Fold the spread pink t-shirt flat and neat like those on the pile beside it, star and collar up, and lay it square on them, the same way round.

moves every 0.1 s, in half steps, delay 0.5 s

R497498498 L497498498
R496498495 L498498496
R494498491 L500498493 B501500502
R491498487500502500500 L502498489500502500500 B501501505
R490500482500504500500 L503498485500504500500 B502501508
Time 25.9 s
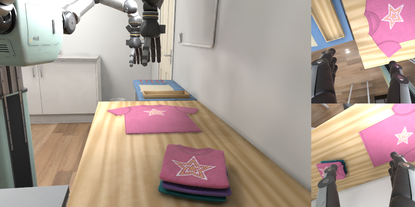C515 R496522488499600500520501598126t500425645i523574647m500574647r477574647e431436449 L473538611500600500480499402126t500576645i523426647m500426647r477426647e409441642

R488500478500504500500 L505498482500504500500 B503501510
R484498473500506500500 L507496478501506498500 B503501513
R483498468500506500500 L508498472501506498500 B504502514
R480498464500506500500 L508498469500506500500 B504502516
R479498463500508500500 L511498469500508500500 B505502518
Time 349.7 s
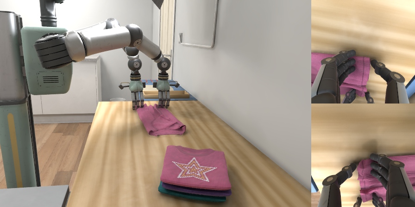C515 R513595590498600497521498402033t500474645i523525647m500525646r477525646e475498529 L478594581505600500478502598034t500527645i523475646m500475646r477475646e435486633

R499504494t500505500i500496500m500496500r500496500 L499504497t500495500i500504500m500504500r500505500
Rr500496500 L499504497m500504500
R498504496t500504500i500496500m500496501r500496501 L499504497t500495500i500504500m500504501r500505500
R498504496 L499504497
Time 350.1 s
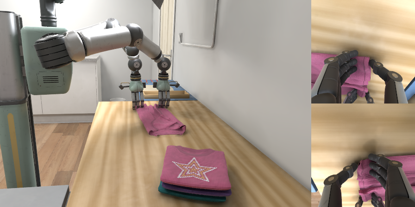C515 R514595589498600497521498402025t500479645i523520647m500521646r477521646e476498528 L478594580505600500478502598025t500522645i523481646m500479646r477480646e435486632

R498504496t500504500i500496500m500496500r500496500 L499504497t500496500i500504500m500504501r500505500
R498506496m500495500r500496500 L499506497m500504500
R498506496t500504499m500498500r500498500 L499504497t500496500i500504500m500505500r500505500
R498504496t500508497i500496499m500496499r500496499 L499504497t500496500
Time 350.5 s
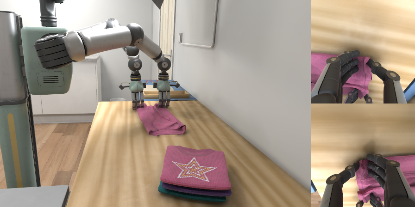C515 R514595588498600497521498402018t500482645i523516647m500518646r477517646e476498527 L478594579505600500478502598017t500518645i523484646m500483646r477483646e436486632

R498506496t500512495i500493498m500494498r500494498 Lt500494499i500505500m500504500r500505500
R498504496 L499504497t500494499i500505500m500504500r500505500
R498504496t500508497r500495499 Lt500494499i500505500m500504500r500505500
Rm500495499 Lt500495500i500505500m500504500r500505500
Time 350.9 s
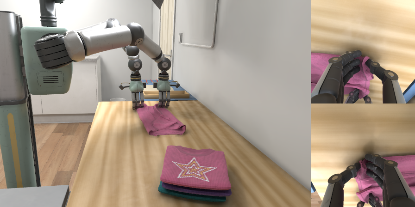C515 R514595587498600497521498402010t500486645i523513647m500514646r477513646e477497526 L479594578505600500478502598010t500515645i523488646m500486646r477487647e436486631

L497506501500500500500t500499500i500505500m500500501r500505500
Rt500507497i500498499m500494499 Li500505500r500506500
R498506499r500497499 L498506499i500504500r500506499
Lt500492497i500502499m500503499r500503498
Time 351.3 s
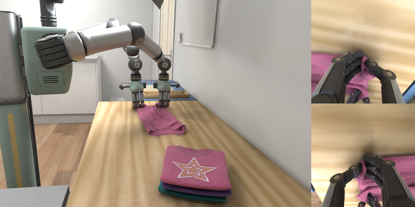C515 R514595587498600498522498402002t500492642i523507645m500512645r477509645e477497526 L479594578505600500478501598004t500511645i523493647m500489646r477492647e437486631

Lt500487495i500504498m500506498r500505497
Lt500484493i500505497m500508497r500506497
Lr500506497
hold
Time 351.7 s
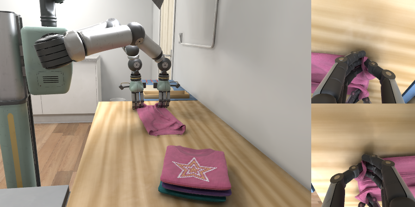C515 R514595587498600498521498402002t500492642i523505644m500512646r477508645e477497526 L479594578506600499478502598004t500511646i523498647m500490647r477495648e437486631

hold
L498504499
hold
R498504496503500499500 L499502497504500500500
